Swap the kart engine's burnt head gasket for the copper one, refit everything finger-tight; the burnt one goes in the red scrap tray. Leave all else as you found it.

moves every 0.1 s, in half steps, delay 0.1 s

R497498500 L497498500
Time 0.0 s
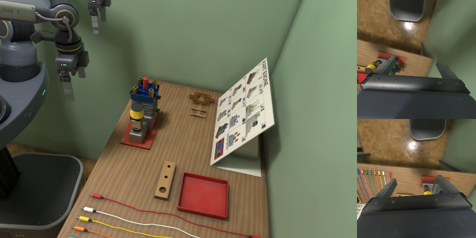C543 R435632420500600500501500600110e366556388 L437620502500600500501500600110e366555534

B503499499
B512496496
B523491491
B535486487
B544482483
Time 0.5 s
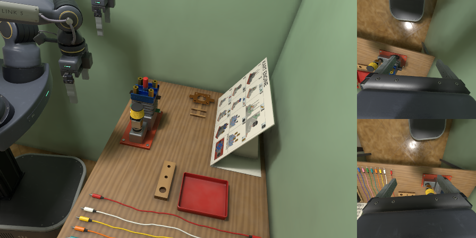C543 R440632416500600500503500600110e369556386 L444620498500600500503500600110e371555532

B553479480
B558477478
B563475476
B564474475
R499500499 B562475476
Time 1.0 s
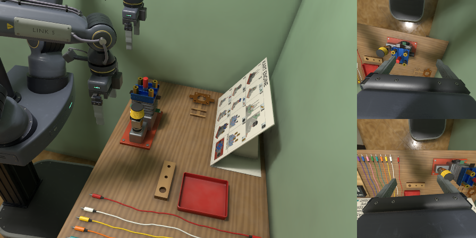C543 R465632395500600500511500599110e390556371 L475620477500600500511500599110e403555518

B558477478
B552480480
B543483484
L494498503 B534487487
B522491492
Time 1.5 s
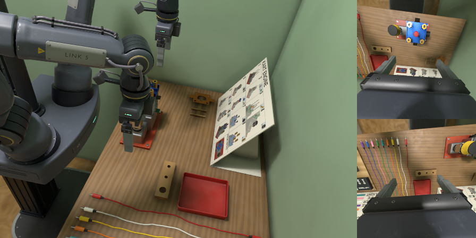C543 R486632374500600500518500598110e411556355 L502620455500600500518500598110e434555500

B510496496
hold
hold
hold
hold
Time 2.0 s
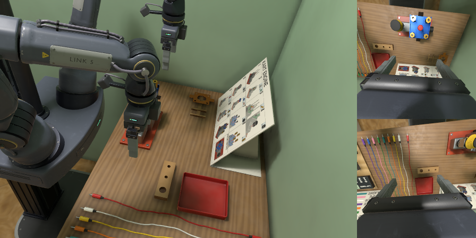C543 R489632371500600500519500598110e415556352 L505620452500600500519500598110e441555496

hold
hold
hold
R494498538500510500460 L504498537500500500460
R492498578500522500460 L514500576500500500460
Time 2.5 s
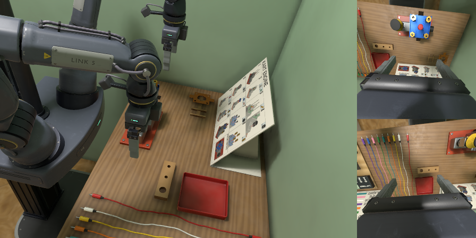C543 R489632371500600500519500598110e415556352 L506620452500600500519500598110e441555496

R488498612500530500460 L520500610500500500460
R487496622500534500500 L522500617
R487496628500536500460 L523498624
R487496625500536500460 L522498622501500499460
R485496626501536499460 L521498621501500499460
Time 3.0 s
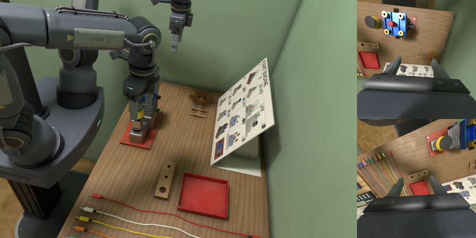C543 R487632401500600499546501589070e422556358 L511620481500600500519500598074e437555502

R485498629501536499460 L520498615501500499466
R487498628501536499460 L516498594
R487498625501536499471 L511500568
R487496625501536499500 L504498534
R485496624503536500500 L500498511
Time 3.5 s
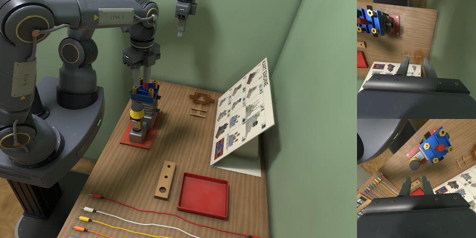C543 R483631434500600499572500569029e432556374 L516621506500600500519500598036e437556504

R485498624503536500500
R486502616500536500500
R489514594500532500500
R491528568501530499500
R495542537501524499500
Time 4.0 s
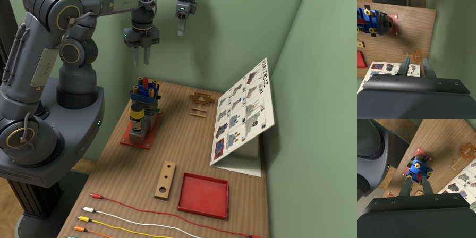C543 R480633463500600499590501544029e439561397 L516621507500600500519500598036e438556504

R496546516501520499500
R499532501
R497510497 L497498497
hold
hold
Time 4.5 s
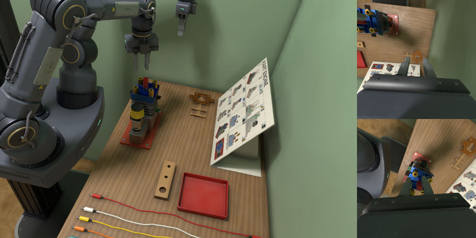C543 R480641467500600500594500533029e440563402 L516620506500600500519500598036e438556504

hold
hold
L497498497
R497496497 L496496496
hold
R496498499
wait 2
R498520496
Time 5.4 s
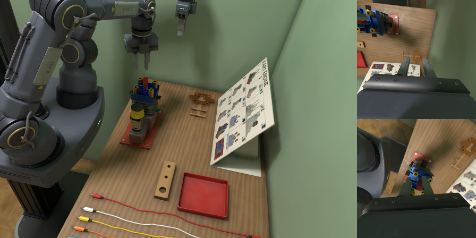C543 R480641467500600500594500533029e440563402 L516620506500600500519500598036e437556504

R497540494
R497550494e517510502
R497550497
R499546499
R499540499
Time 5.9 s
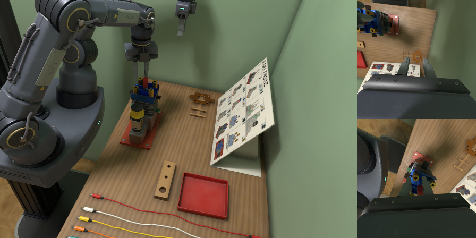C543 R480650466500600500594500533029e442564403 L516620506500600500519500598036e437556504

R497522497
R497508497
hold
hold
R499498499500502500472
hold
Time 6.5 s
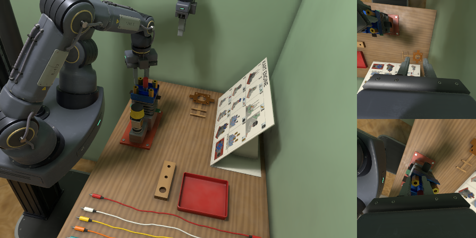C543 R480656466500600500594500533029e444566404 L516620506500600500519500598036e437556504

hold
hold
hold
hold
hold
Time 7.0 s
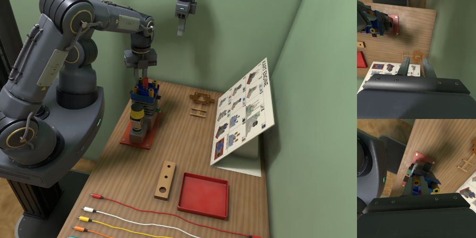C543 R479656466500600499595500533018e444566404 L516620506500600500519500598036e437556504

hold
R501498501501476499500
R501498501501432499500
R501498501501398499500
R501498501503388500500
R501498501501384501500
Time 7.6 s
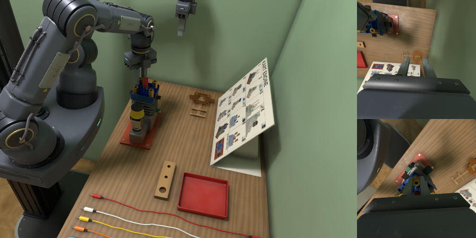C543 R479656466500600499574500567018e446567402 L516620506500600500519500598036e437556504

R500498500501384501500e535518478
R500498500501386501500
R501498499500386500500
R501498499500384500500
R501498499500386500500e533524479
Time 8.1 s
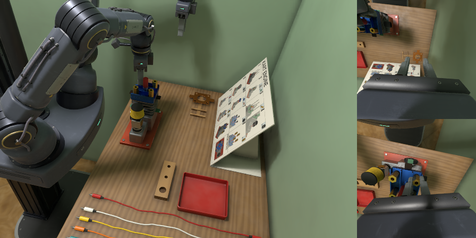C543 R479656466500600500482500598018e454570397 L516620506500600500519500598036e437556504

R501498499500386500500
R501498499500384500500
R501498499500384500500
R503498497500388500500
R503498497500386500500e529530486
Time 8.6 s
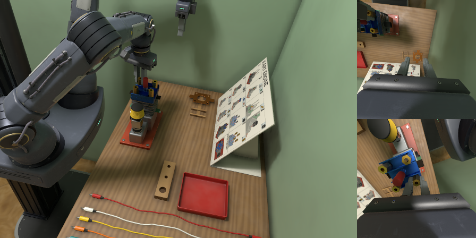C543 R479656467500600500407500536018e461576393 L516620506500600500519500598036e437556504

R503498497500384500500
R503498497500384500500
R503498497500384500500
R503498497500386500500e527532492
R504498496500386500500
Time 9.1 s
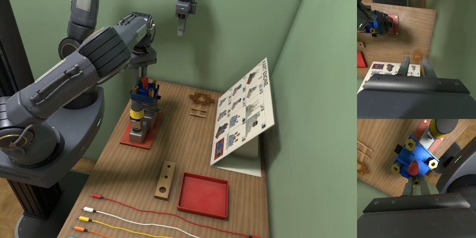C543 R479655467500600500421500439018e467583390 L516620506500600500519500598036e437556504

R506498497500386500500
R506498497500386500500
R504498498500384500500e521534495
R504498498501384499500
R504498498501386499500
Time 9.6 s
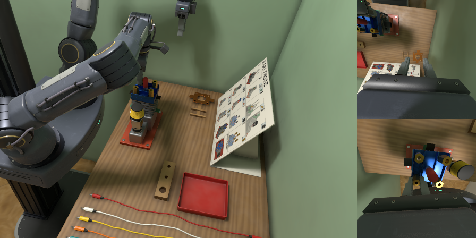C543 R479655466500600500510500400018e472590389 L516620506500600500519500598036e437556504

R506498500501388499500e518530498
R506498500501410499500
R506498500501454499500
hold
hold
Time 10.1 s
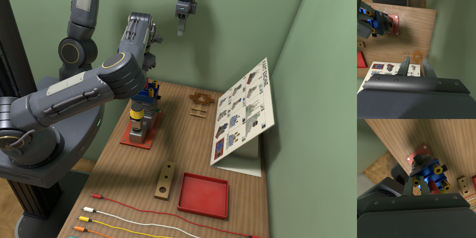C543 R479655466500600500579500438018e476596388 L516620506500600500519500598036e437556504

hold
R504498501501500499515
R504498501501500499509
hold
R503498500
hold
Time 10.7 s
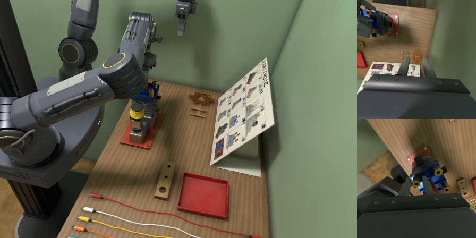C543 R480655467500600500579500439032e476596388 L516620506500600500519500598036e437556504

hold
R497498497500524500500
R497498497500566500500
R497498497500600500500e490480502
R496498499500612500500
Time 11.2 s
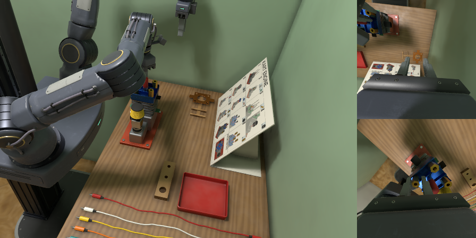C543 R480655466500600500557500418027e475594388 L516620506500600500519500598036e437556504

R497500500500610500500
R497498500500614500500
R497498497500614500500e483476503
R497498497501612499500
R499498499501610499500
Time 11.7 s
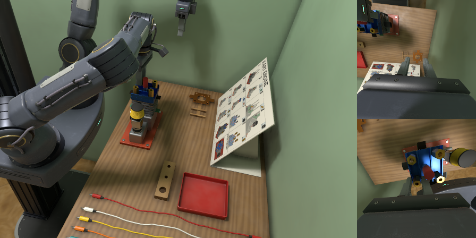C543 R480655466500600500462500408027e471587389 L516620506500600500519500598036e437556504

R499498499500612500500
R499498499500612500500e480478509
R499498499500614500500
R497498497500612500500
R497498497500612500500
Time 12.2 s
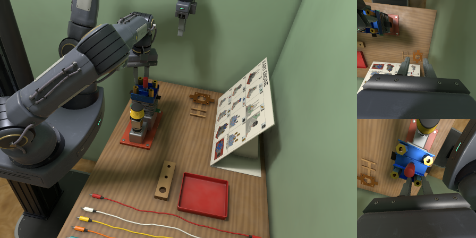C543 R480655466500600500401500483027e465581391 L516620506500600500519500598036e437556504

R497498500500612500500
R497498500500614500500e478480512
R497500497500614500500
R497500497501614499500
R499498499501610499500
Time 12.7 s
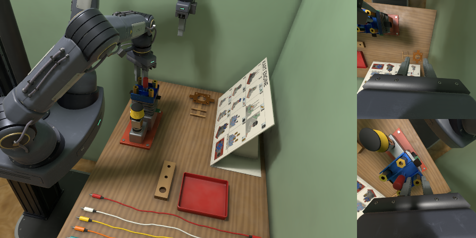C543 R480655466500600500433500574027e459574394 L516620506500600500519500598036e437556504

R497498500500612500500
R499498499500614500500e478486515
R499498499500614500500
R497498497500612500500
R497498497500612500500
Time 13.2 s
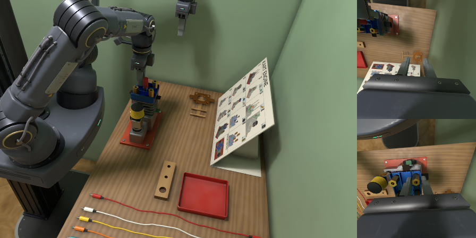C543 R480655466500600500527500596027e452570399 L516620506500600500519500598036e437556504

R497498497501610499500
R499500499501612499500
R499498499500590500500
R499498499500546500500
hold
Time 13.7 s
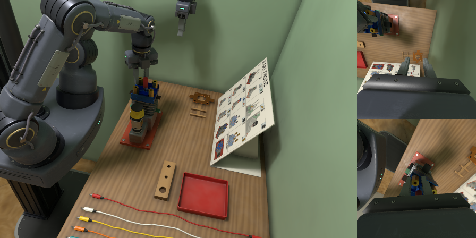C543 R480655466500600500592500540027e444566404 L516620506500600500519500598036e437556504

hold
R496498499500500500500
hold
hold
R499498499500500500474
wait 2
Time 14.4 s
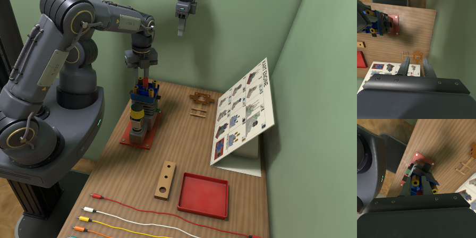C543 R480655466500600500592500538027e444566404 L516620506500600500519500598036e437556504

hold
hold
hold
R501498501501474499500
R501498501501432499500e524510484
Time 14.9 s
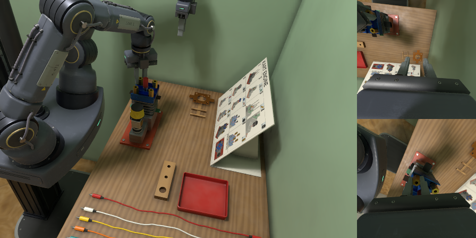C543 R479655466499600500592501539018e444566404 L516620506500600500519500598036e437556504

R501498501501398499500
R501498501501388499500
R501498501501382499500
R500498500501382499500
R500498500503384500500
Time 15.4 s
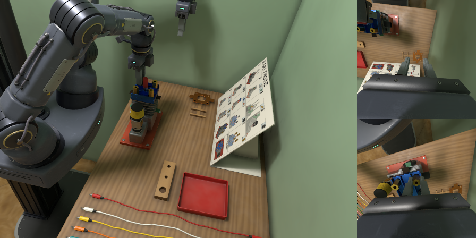C543 R480655466500600499525501597018e450568400 L516620506500600500519500598036e437556504

R500496500501386501500e533522479
R501496499500384500500
R501496499500382500500
R500496497500384500500
R500496497500386500500e532526483
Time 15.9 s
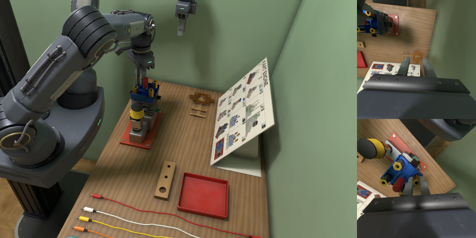C543 R479655467500600500430500572018e457573395 L516620506500600500519500598036e437556504

R501496496500384500500
R501494496500382500500
R503494497500386500500
R504494496500386500500
R504494496500386500500e527530489
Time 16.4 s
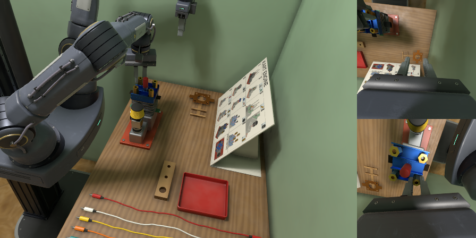C543 R479655467500600500402500478018e464579391 L516620506500600500519500598036e437556504

R504494496500384500500
R504494496500386500500
R506494497500386500500e524530492
R506492497500384500500
R506492497501386499500
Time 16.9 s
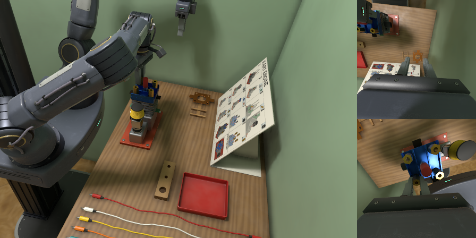C543 R479655466499600500469500405018e470587389 L516620506500600500519500598036e437556504

R507492498501388499500e518530495
R507492498501386499500e520532497
R506492500501384499500e517530497
R506492500501384499500e516526498
R506492500501412499500e510518498
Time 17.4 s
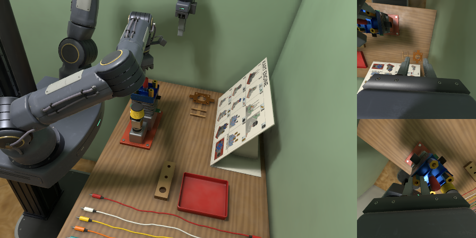C543 R479655466500600499565500424018e475594388 L516620506500600500519500598036e437556504

R506492500501454499500e506510500
hold
hold
R504492501501500499515
R504492501501500499509
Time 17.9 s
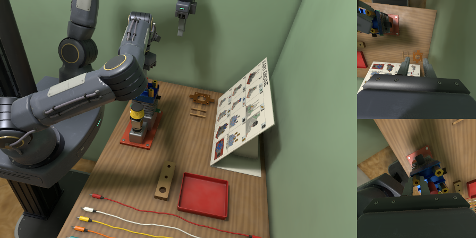C543 R479655466500600499585500447018e477597388 L516620506500600500519500598036e437556504

hold
hold
hold
R497498497
R499498499500508500500
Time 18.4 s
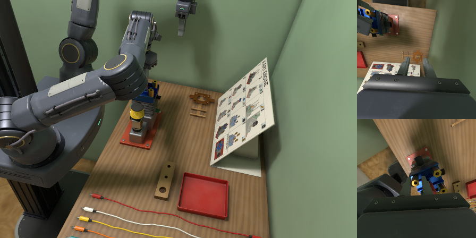C543 R480654466500600500585500447027e476597388 L516620506500600500519500598036e437556504

R499498499500544500500
R496498499500586500500
R497500497500608500500e486476500
R497500497500612500500
R499500499501612499500
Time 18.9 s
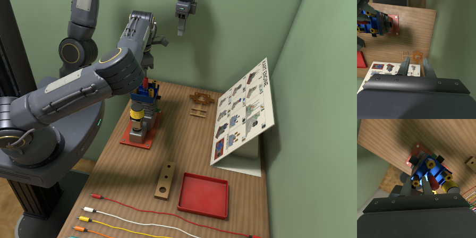C543 R480654466500600500540500408027e474593388 L516620506500600500519500598036e437556504

R496498499501614499500e485474505
R497498497500612500500
R499498499500612500500
R499498499500612500500
R496500499500612500500e480476506
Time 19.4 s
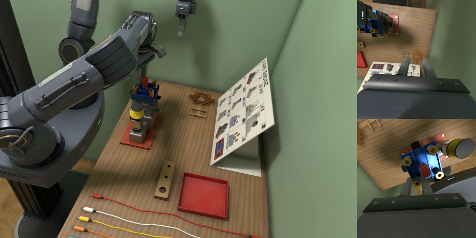C543 R480654466500600500444500417027e470586389 L516620506500600500519500598036e437556504

R496500499500612500500
R499498499500612500500
R499498499500614500500
R497498497500614500500e480478509
R499500499501610499500
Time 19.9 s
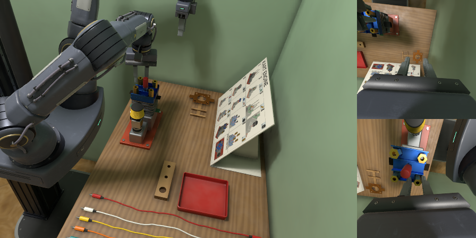C543 R480655466500600500400500503027e463579392 L516620506500600500519500598036e437556504

R499500499500612500500
R497500497500610500500
R496498499500612500500
R497498497500612500500e476482513
R499498499500612500500
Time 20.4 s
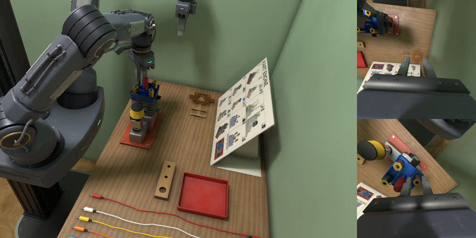C543 R480655466500600500450500586027e457573395 L516620506500600500519500598036e437556504

R499498499500612500500
R496498499500612500500
R496500499501610499500
R499500499500612497500e475488518
R499500499500614500500
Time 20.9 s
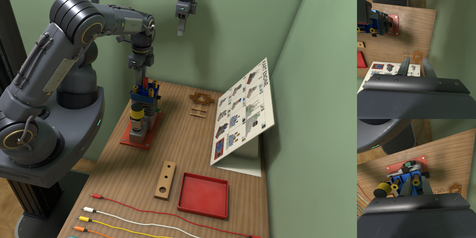C543 R480655466500600500545500589027e450568399 L516620506500600500519500598036e437556504

R499500499500606500500
R499498499500566500500
R497498497500526500500
R497498497
hold
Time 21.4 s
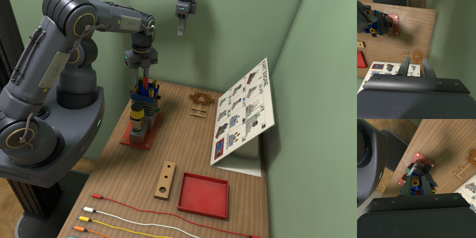C543 R480655466500600500588500547027e445566403 L516620506500600500519500598036e437556504

R499498499501498499474
hold
hold
hold
R501498501500494500500
R501498501500456500500
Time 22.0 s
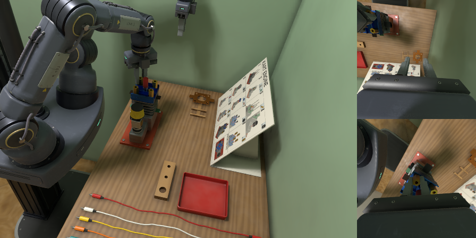C543 R479655466500600500588500547018e445566403 L516620506500600500519500598036e437556504

R501498501501414499500
R500498503501392499500
R499498501501386499500e533518479
R499496501500384500500
R500496500500386500500
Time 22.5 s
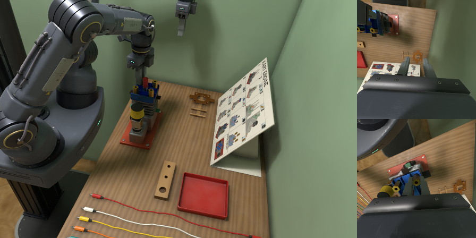C543 R480655466500600500537500593018e450569399 L516620506500600500519500598036e437556504

R500496500500386500500
R499496499500388500500
R499496499500388500500
R500496497500386500500e532524481
R500494497500388500500
